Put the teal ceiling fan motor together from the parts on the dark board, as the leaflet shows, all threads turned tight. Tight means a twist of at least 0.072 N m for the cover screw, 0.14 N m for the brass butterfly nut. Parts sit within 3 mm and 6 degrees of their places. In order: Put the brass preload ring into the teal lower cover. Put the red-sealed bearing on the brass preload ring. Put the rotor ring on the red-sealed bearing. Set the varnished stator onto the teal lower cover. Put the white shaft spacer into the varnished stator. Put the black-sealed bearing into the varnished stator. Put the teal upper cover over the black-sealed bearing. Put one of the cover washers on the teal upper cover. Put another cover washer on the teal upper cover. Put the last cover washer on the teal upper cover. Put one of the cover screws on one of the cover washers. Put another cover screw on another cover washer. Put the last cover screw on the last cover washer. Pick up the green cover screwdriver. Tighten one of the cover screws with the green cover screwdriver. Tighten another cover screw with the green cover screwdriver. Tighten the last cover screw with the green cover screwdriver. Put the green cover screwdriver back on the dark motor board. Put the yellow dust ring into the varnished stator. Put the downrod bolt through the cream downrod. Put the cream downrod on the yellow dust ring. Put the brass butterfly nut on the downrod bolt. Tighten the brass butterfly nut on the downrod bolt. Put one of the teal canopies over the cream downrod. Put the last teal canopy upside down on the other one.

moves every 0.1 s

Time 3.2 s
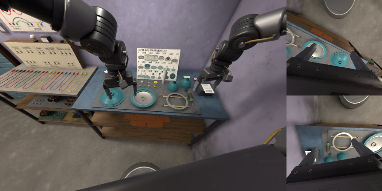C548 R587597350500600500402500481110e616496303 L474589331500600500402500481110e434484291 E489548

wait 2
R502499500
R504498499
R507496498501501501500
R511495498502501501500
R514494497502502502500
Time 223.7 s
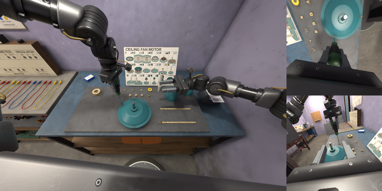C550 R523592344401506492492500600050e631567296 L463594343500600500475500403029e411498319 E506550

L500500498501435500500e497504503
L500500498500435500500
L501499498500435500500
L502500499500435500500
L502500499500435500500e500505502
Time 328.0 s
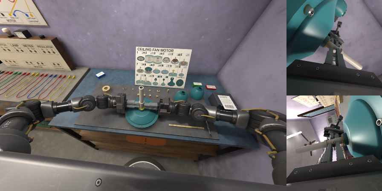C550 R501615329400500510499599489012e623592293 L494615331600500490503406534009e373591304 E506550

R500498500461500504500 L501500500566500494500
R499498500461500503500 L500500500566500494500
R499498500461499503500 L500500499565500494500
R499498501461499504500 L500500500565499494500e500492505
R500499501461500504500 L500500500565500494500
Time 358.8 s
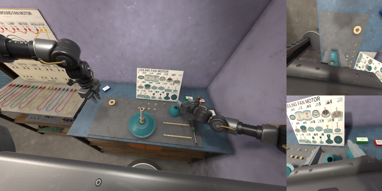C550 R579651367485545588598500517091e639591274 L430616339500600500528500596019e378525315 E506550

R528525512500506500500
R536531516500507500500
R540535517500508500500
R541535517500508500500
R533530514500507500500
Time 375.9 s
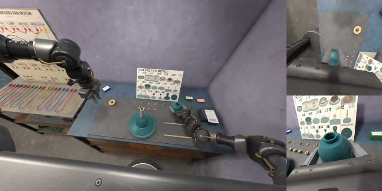C550 R568667366473531591596500528091e627610271 L430616339500600500528500596019e378525315 E506550

R487434494496499515500e528466500
R475445490492498528500
R465458486489498540500
R460468484487498548500
R459473483487497549500
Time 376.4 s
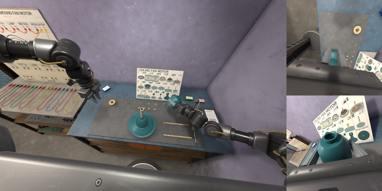C550 R556643361457526587583549526091e635601270 L430616339500600500528500596019e378525315 E506550

R459475482486497550500e493512497
R459475482484496548500
R459475483480494546500
R459476482476490543500
R459477481474488542500
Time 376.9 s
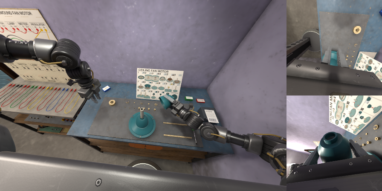C550 R538632354439509579527596509091e632606269 L430616339500600500528500596019e378525315 E506550

R460476481473487542500
R460475482473487542500e486512506
R461475482473487541500e483514507
R461475481470485538500
R461476481468481534500
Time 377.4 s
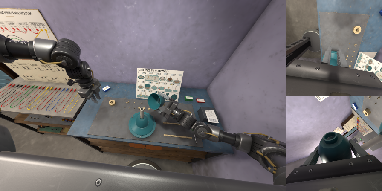C550 R516619344421490561458581459091e625611272 L430616339500600500528500596019e378525315 E506550

R461476481467478531500
R461476480466477530500
R462476480465477530500
R463480481466478529500e474513511
R472497486475483521500e476515505
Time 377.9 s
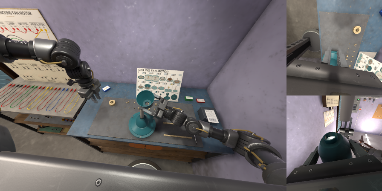C550 R498608335411475539456518412091e615616277 L430616339500600500528500596019e378525315 E506550

R482512491484489514500e480515499
R493515496492495507500e488511495
Re495505497
hold
R500500500
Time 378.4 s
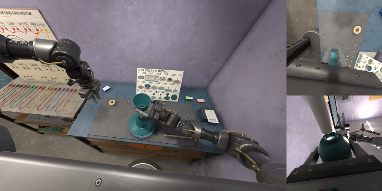C550 R493611332411469534464499407091e610620277 L430616339500600500528500596019e378525315 E506550

hold
hold
hold
hold
hold
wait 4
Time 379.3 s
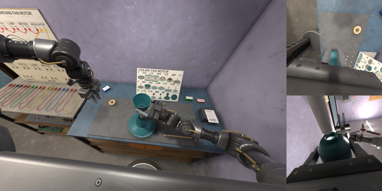C550 R493611332411469534464500407091e610620277 L430616339500600500528500596019e378525315 E506550

R501505500
R501509500
R500511500
R500509500
hold
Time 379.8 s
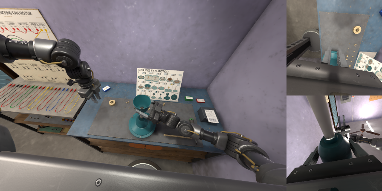C550 R493615332411469534464500407091e609621276 L430616339500600500528500596019e378525315 E506550

R500502499
hold
hold
hold
R500511500
R500524500
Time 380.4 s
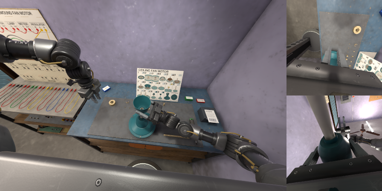C550 R493616332411469534464500407091e609622276 L430616339500600500528500596019e378525315 E506550

R500536500
R500540500
R500541500
R500536500
R500526500
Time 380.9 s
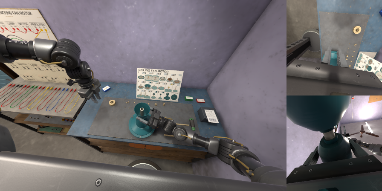C550 R493636332411469534464500407091e602627272 L430616339500600500528500596019e378525315 E506550

R500517500500500499500
R500508500
hold
hold
R500500499
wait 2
R500500500500500500519
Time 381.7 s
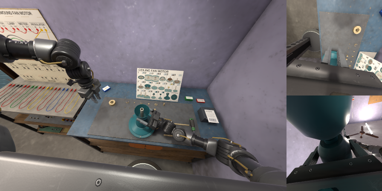C550 R493639332411469534464500407091e601629271 L430616339500600500528500596019e378525315 E506550

hold
hold
hold
hold
hold
R507499497
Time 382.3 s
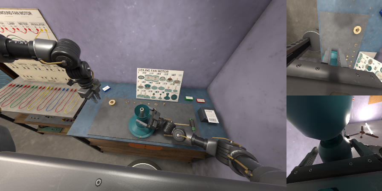C550 R493639332411469534464500407110e601629271 L430616339500600500528500596019e378525315 E506550

R519498493
R534497487e530490489
R547495482
R555494479
R558493478
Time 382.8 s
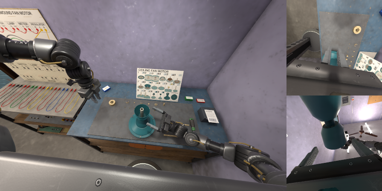C550 R513637325411470534464500407110e615623264 L430616339500600500528500596019e378525315 E506550

R552494480
R543495484
R529497489
R514498495
hold
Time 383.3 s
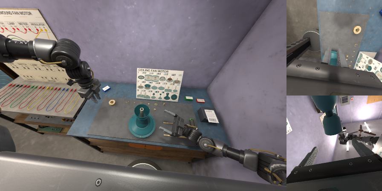C550 R528635319411470534464500407110e629616255 L430616339500600500528500596019e378525315 E506550

hold
hold
hold
hold
hold
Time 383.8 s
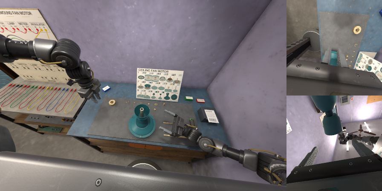C550 R528635319411469534464500407110e628616255 L430616339500600500528500596019e378525315 E506550

hold
hold
hold
hold
hold
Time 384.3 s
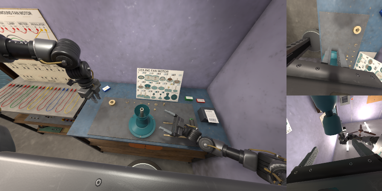C550 R528635319411469534464500407110e628616255 L430616339500600500528500596019e378525315 E506550

done
